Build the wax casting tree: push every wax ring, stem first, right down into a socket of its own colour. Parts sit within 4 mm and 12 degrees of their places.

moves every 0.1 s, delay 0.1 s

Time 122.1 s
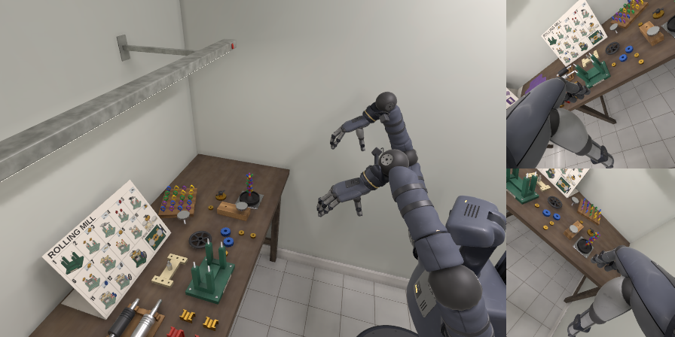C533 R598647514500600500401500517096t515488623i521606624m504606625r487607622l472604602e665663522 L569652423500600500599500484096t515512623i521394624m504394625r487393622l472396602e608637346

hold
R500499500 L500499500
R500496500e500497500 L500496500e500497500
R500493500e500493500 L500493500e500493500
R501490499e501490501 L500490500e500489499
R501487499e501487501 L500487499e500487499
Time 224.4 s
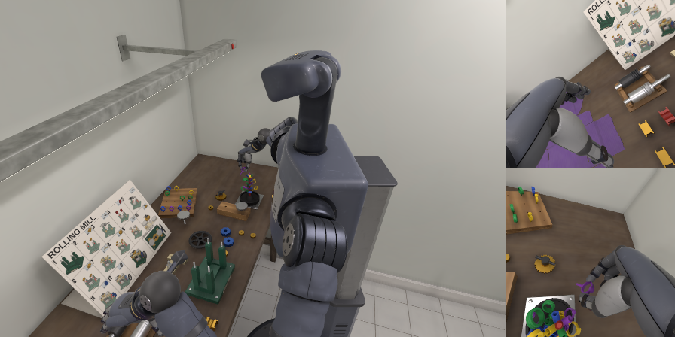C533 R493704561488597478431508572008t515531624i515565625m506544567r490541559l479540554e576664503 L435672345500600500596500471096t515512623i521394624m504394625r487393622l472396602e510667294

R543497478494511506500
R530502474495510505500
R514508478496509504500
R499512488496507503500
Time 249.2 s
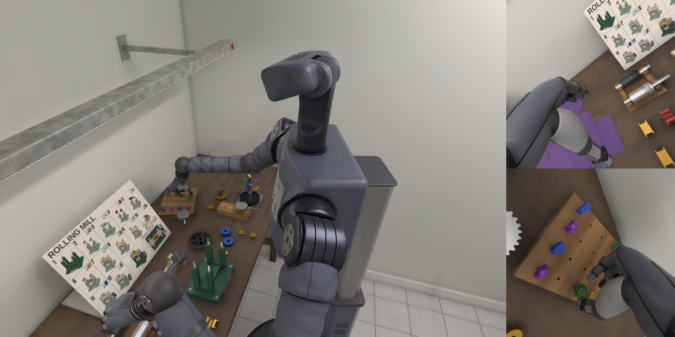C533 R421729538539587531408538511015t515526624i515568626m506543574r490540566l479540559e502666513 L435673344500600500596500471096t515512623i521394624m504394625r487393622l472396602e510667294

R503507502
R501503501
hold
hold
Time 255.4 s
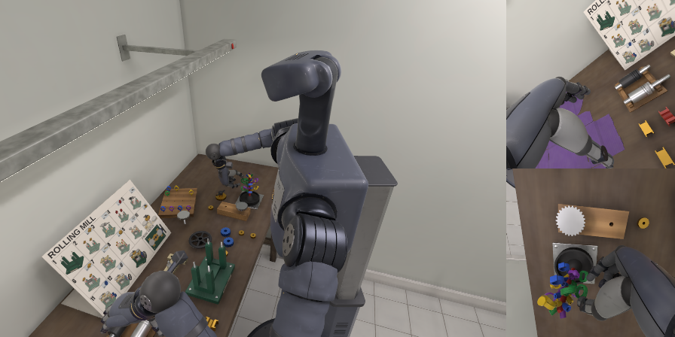C533 R484710543569553549461585464016t515525625i516568626m506543574r490541565l478540558e534644536 L435672344500600500596500471096t515512623i521394624m504394625r487393622l472396602e510667294

R465499495499502515500l501500501
R461503498499502515500l501499501
R459505499498502515500
R458507500498502515500
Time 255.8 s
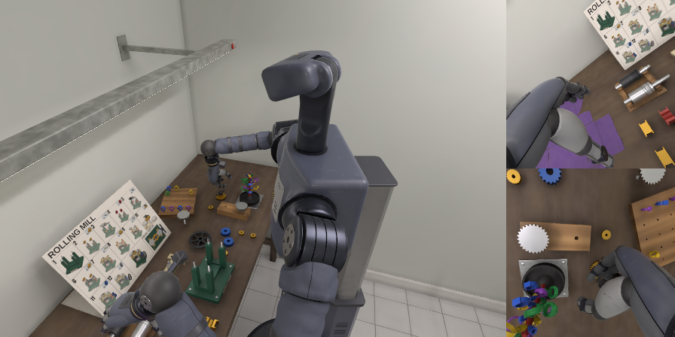C533 R468710541558568546442574464016t515525625i516568626m506543574r490540566l479539559e531648534 L435672344500600500596500471096t515512623i521394624m504394625r487393622l472396602e510667294

R458508502499502515500
R458509504499502515500
R458509505499501516500
R458511505499501516500
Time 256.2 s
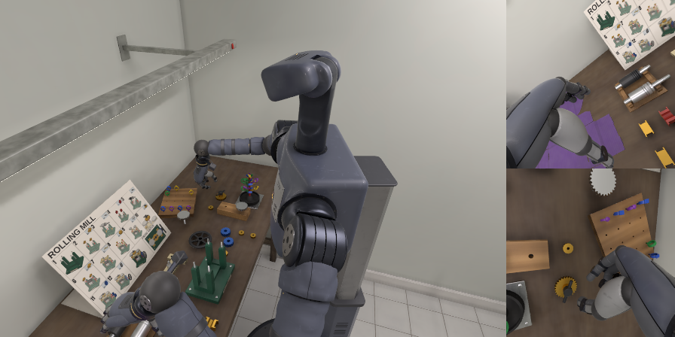C533 R449714542543580542426558465016t515525625i516568626m506543574r490540566l479539559e524654530 L435672344500600500596500471096t515512623i521394624m504394625r487393622l472396602e510667294

R458513505499502515500
R459513506499502515500
R462513506499501515500
R469513505499501514500
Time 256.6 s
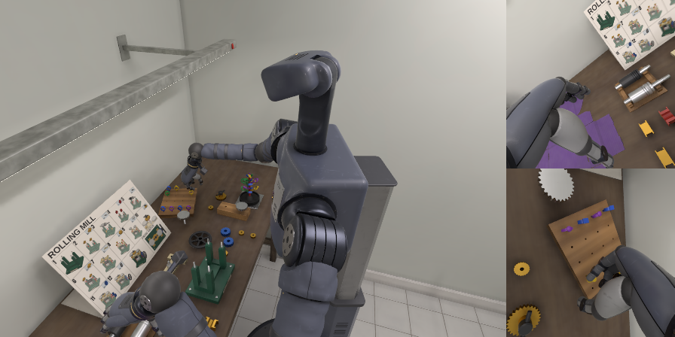C533 R430720544525588540414539467016t515525625i516568626m506543574r490540566l479539559e516660524 L435673344500600500596500471096t515512623i521394624m504394625r487393622l472396602e510667294

R478511504499501512500
R488507503500501508500
R496503502500501504500
hold
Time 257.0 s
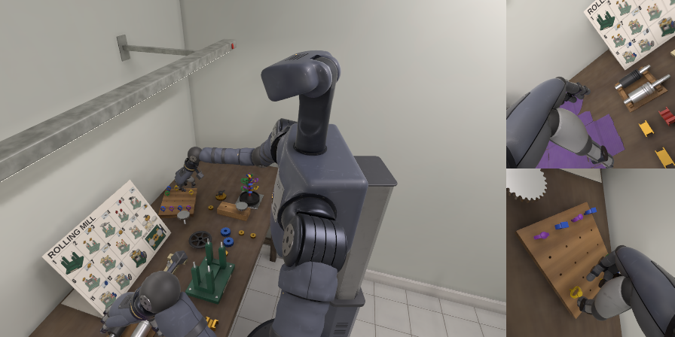C533 R421724546513591539409526468016t515525625i516568626m506543574r490540566l479539559e512663521 L435672344500600500596500471096t515512623i521394624m504394625r487393622l472396602e510667294

hold
hold
R501508503
R502515507
R502518507
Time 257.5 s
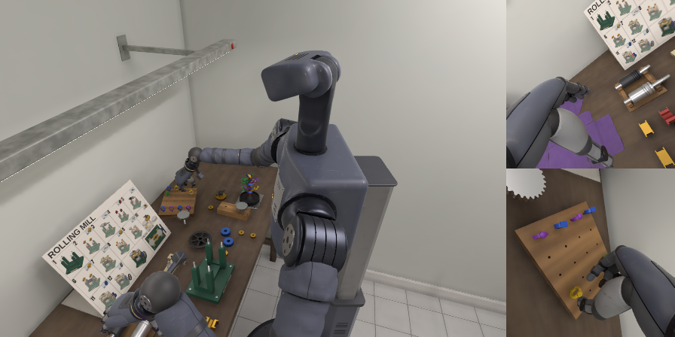C533 R421725546512591539409526468016t515525625i516568626m506543574r490540566l479539559e512663520 L435672344500600500596500471096t515512623i521394624m504394625r487393622l472396602e510667294

R502515507
R502511505
R501507503
R501504501500500500500
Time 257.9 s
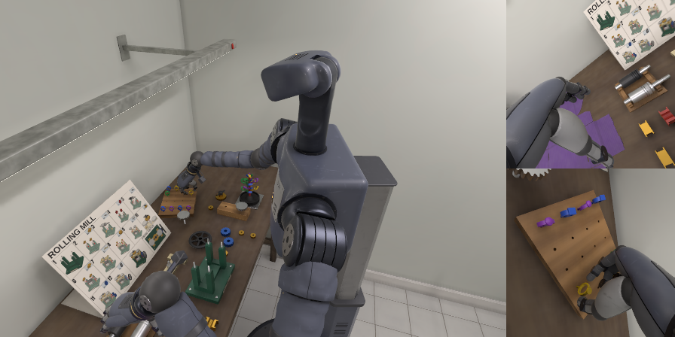C533 R422732549513591538409526468016t515525625i516568626m506543574r490540566l479539559e511664519 L435672344500600500596500471096t515512623i521394624m504394625r487393622l472396602e510667294

hold
hold
hold
Rt500506500i500493500
hold
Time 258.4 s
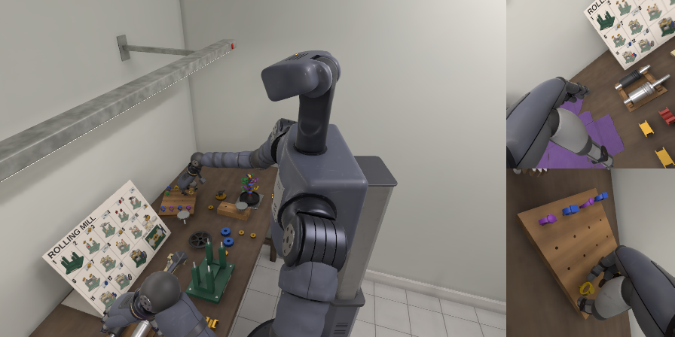C533 R422733550512592538409526468016t515525625i516568626m506543574r490540566l479539559e511665518 L435672344500600500596500471096t515512623i521394624m504394625r487393622l472396602e510667294

Rt500506500i500493500
Rt500501499i500496499
Rt501505498i501492497m500500499r500500499l500500499
Rt501506498m501500497r500500497l500500497
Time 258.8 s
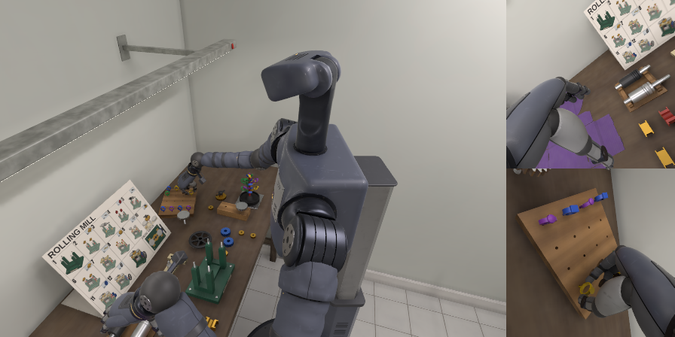C533 R422733550513591538409526468010t515528625i516563626m506543574r490540566l479539559e511665518 L435672344500600500596500471096t515512623i521394624m504394625r487393622l472396602e510667294

R500496500t501508498
R500490500t500507499i500495499m500500497r500500497
R503483501499501498500m500500497r500500497l501501498
R507477501497503495500i501494499m500500497l501501498
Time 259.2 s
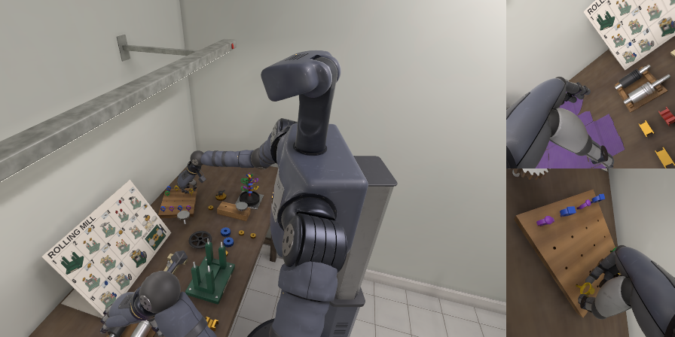C533 R422730550513592538409526468009t515529624i515562626m506543571r490540563l479539556e511664519 L435673344500600500596500471096t515512623i521394624m504394625r487393622l472396602e510667294

R515475502497505493500
R525476502496506492500m500500497r500501498l500501498
R534478503496506491500e519491513
R538479504496507490500
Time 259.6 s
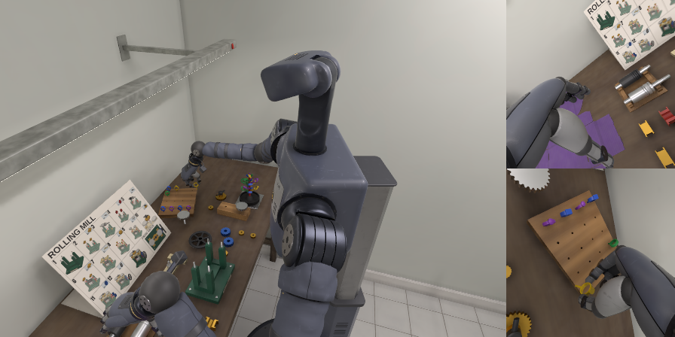C533 R431720550525591532410534473009t515529625i516562626m507544567r491540560l479540554e515660524 L434673344500600500596500471096t515512623i521394624m504394625r487393622l472396602e510667294

R541480503495507489500
R543481503494508488500
R545483504494508487500
R548484506494509486500
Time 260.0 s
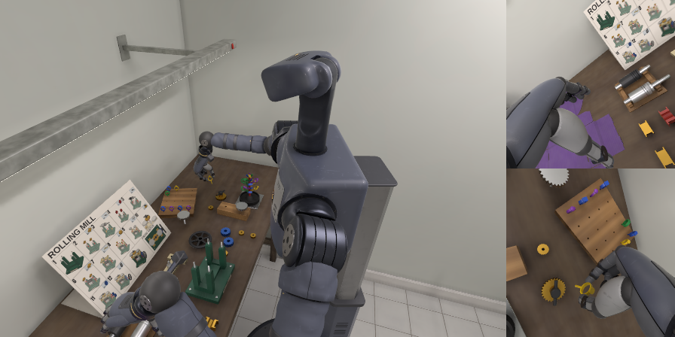C533 R450711551543588522414547480009t515529625i516562626m507544567r490541559l479541553e525654530 L435672344500600500596500471096t515512623i521394624m504394625r487393622l472396602e510667294

R549485507494510485500
R550487508493510485500
R547489509493510485500
R542491508493510484500
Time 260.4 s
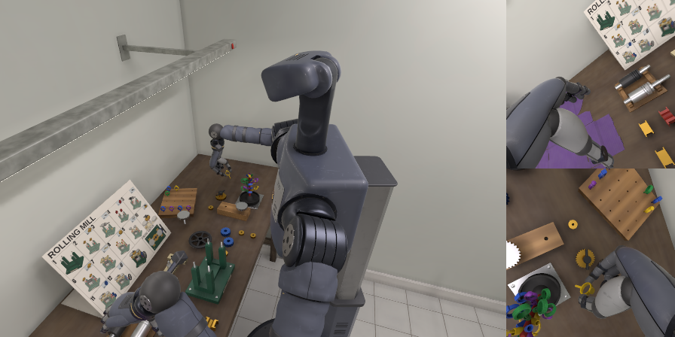C533 R472705553562578507423562486009t515529625i516562626m507544567r490541559l479541553e534648534 L435672344500600500596500471096t515512623i521394624m504394625r487393622l472396602e510667294

R534495506493510484500
R525499504494509486500
R515501501496506490500e496492504
R506500500
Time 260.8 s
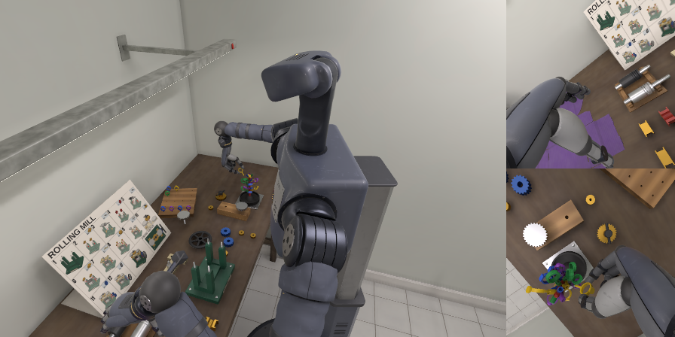C533 R486702555577563490436576489009t515529625i516562626m507544567r490541559l479541553e536645535 L435672344500600500596500471096t515512623i521394624m504394625r487393622l472396602e510667294

hold
hold
hold
R503502498500501501500
